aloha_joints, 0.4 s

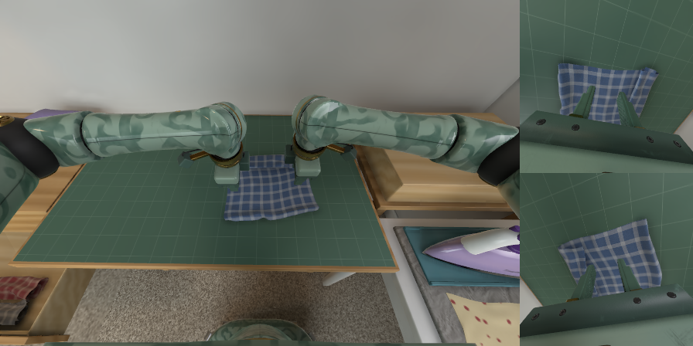R joints 89 31 -86 109 102 -107 22, 502 -102 873, 21 0 -98, -98 0 -21, 40. L joints 91 26 -90 109 102 -106 27, 483 68 870, 21 -1 -98, 98 0 21, 41. Torso joints 256. Base. Head 0 52. Camera 177 0 1284, 62 0 -78, 0 -100 0
[1.589, 0.454, -1.563, 1.909, 1.779, -1.852, 0.473, 0.37, 1.560, 0.537, -1.509, 1.895, 1.774, -1.866, 0.380, 0.37, 0.256, 0.000, 0.000, 0.000, 0.002, 0.901]

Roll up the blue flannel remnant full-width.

[1.599, 0.437, -1.605, 1.963, 1.890, -1.854, 0.604, 0.40, 1.550, 0.581, -1.533, 1.980, 1.875, -1.873, 0.371, 0.39, 0.256, 0.000, 0.000, 0.000, 0.002, 0.902]
